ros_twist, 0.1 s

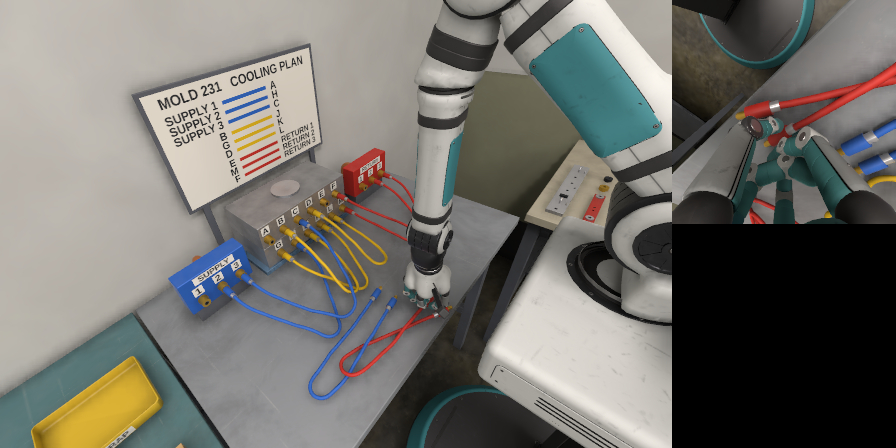R 343 -7 17, 0 -14 -99, 99 -10 1, 17, tips 0 -15 148, -15 4 119, 10 13 147, -10 15 149, 21 7 91. Base. Camera 140 459 678, 57 -53 -63, -73 -68 -9

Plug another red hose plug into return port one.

twist: {linear: {x: 0.000, y: 0.000, z: 0.000}, angular: {x: 0.00, y: 0.00, z: 0.00}}
gripper: {position: 0.002}
thumb: {thumb_x: 0.000, thumb_y: 0.053, thumb_z: -0.036}
index: {index_x: 0.000, index_y: 0.000, index_z: 0.000}
middle: {middle_x: 0.000, middle_y: 0.000, middle_z: 0.000}
ring: {ring_x: 0.005, ring_y: -0.015, ring_z: -0.002}
little: {little_x: 0.000, little_y: 0.000, little_z: 0.000}
cmd_vel: {linear: {x: 0.000, y: 0.000}, angular: {z: 0.00}}
